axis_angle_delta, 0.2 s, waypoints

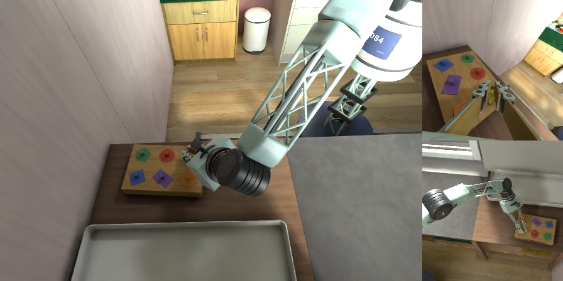R 1061 -78 84, 1 -73 -69, -99 -12 11, 12. Base. Camera 1230 319 775, -31 -47 -83, -80 60 -4

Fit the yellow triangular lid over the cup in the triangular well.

position: -0.3 0.2 -0.6; rotation: -0.46 -0.89 0.00 5.1; gripper: 0.8
base: 0.1 0.0 0.0
